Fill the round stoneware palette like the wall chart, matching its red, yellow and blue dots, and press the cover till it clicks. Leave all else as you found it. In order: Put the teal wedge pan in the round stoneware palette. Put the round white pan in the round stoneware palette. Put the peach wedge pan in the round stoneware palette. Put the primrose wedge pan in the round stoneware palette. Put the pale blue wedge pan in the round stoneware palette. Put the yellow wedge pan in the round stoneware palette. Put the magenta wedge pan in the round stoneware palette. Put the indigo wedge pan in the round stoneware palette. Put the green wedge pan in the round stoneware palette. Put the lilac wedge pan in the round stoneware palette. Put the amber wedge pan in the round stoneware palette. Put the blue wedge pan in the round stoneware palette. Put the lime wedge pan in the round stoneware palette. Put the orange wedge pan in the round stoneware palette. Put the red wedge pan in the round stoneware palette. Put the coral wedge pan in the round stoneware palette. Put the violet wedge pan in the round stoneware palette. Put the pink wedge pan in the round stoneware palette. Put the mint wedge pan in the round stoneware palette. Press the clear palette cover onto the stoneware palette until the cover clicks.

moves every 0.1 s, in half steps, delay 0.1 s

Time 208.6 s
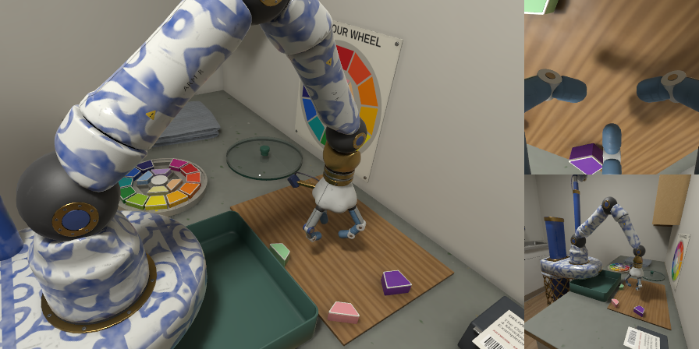C534 R544639389500600500586500551047t500469633i527516633m473516633e497513364

R599500426500588500500
R597502427499586498500
R585512437499574498500
R570522449500560500500
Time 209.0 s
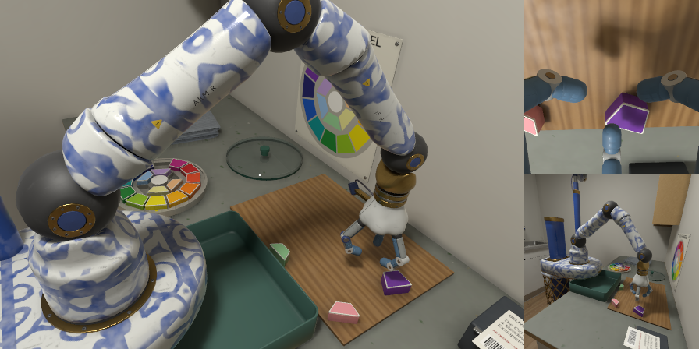C534 R565639373500600500600500490047t500469633i527516633m473516633e505520361

R546524467500540500500
R527518479499524498500
R510510491499510498500
R503502497
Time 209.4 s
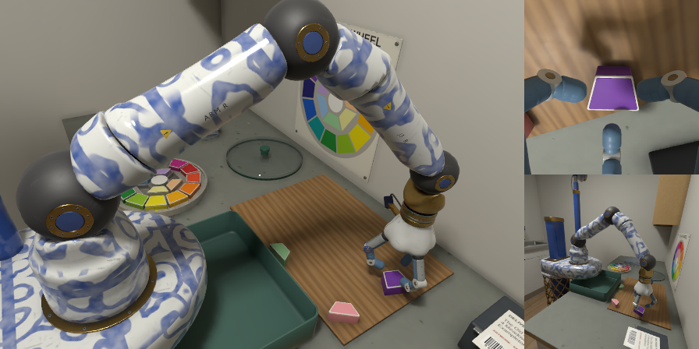C534 R574643366500600500593500464047t500469633i527516633m473516633e512528359

hold
hold
R500512500
R500524500
R500524500
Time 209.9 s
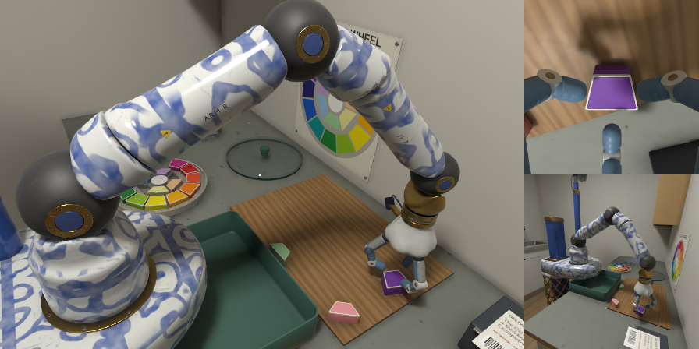C534 R574644366500600500593500464047t500469633i527516633m473516633e512529359

R500516500t500502500i498499500m503498500
R500508500t500504500i496498500m504497500
R500504500m504497500
Rt500503500i495497500m505497500
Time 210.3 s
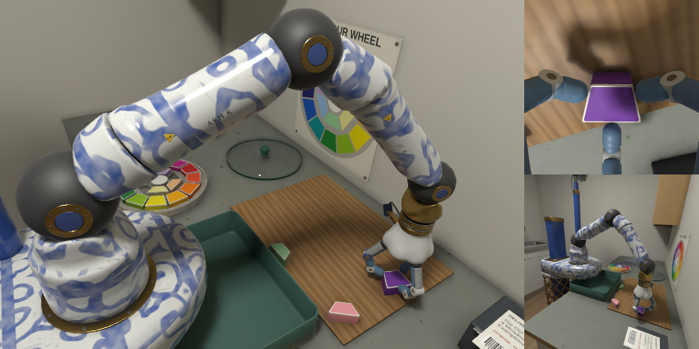C534 R574648366500600500593500464043t500470633i526515633m475515633e513531360

Ri498499499m501499499
Rt500504498i496497497m504498497
Rt500505498i495497497m505497497
hold
Rt500505498i495496497
R500496500
R500490500
R500478500
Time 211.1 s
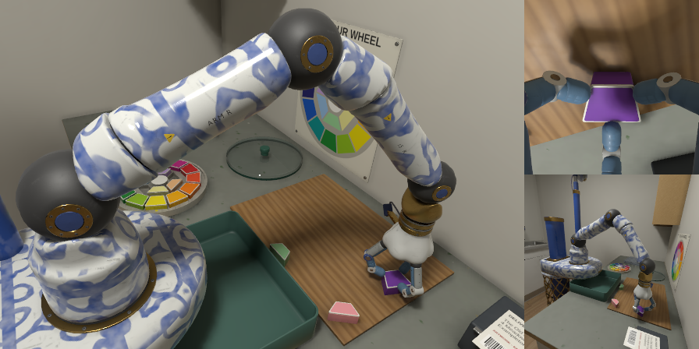C534 R574648366500600500593500464039t500472633i524514633m477513632e513531360

R500468500
R500460500
R500462500
R500474500t500506497i494495496m505497497
